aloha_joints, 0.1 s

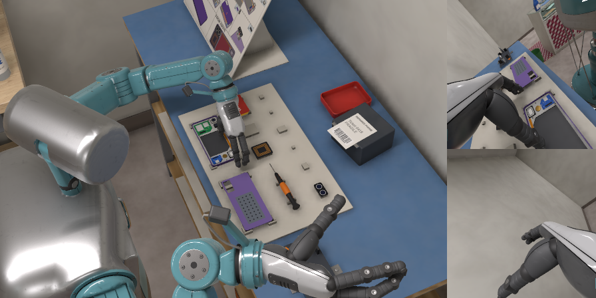R joints 4 103 62 124 47 -84 154, 439 -427 600, 98 15 15, 15 -99 -4, 96, tips 15 -12 123, 21 106 124, 4 106 125. L joints 56 46 -38 95 94 -88 -48, 474 221 42, -9 -1 -100, -8 100 0, 96, tips 15 12 123, 23 -104 125, 6 -106 125. Torso joints 261. Base. Camera 171 -765 1305, 17 61 -78, 92 -38 -9
[0.974, 0.810, -0.668, 1.666, 1.641, -1.527, -0.838, 1.00, 0.015, 0.012, 0.123, 0.023, -0.104, 0.125, 0.006, -0.106, 0.125, 0.075, 1.801, 1.075, 2.162, 0.825, -1.469, 2.694, 1.00, 0.015, -0.012, 0.123, 0.021, 0.106, 0.124, 0.004, 0.106, 0.125, 0.261, 0.000, 0.000, 0.000]

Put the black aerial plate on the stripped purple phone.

[0.981, 0.803, -0.670, 1.658, 1.639, -1.530, -0.838, 0.98, 0.015, 0.004, 0.124, 0.023, -0.102, 0.125, 0.006, -0.103, 0.125, 0.075, 1.800, 1.075, 2.162, 0.825, -1.469, 2.694, 1.00, 0.015, -0.012, 0.123, 0.021, 0.106, 0.124, 0.004, 0.106, 0.125, 0.261, 0.000, 0.000, 0.000]
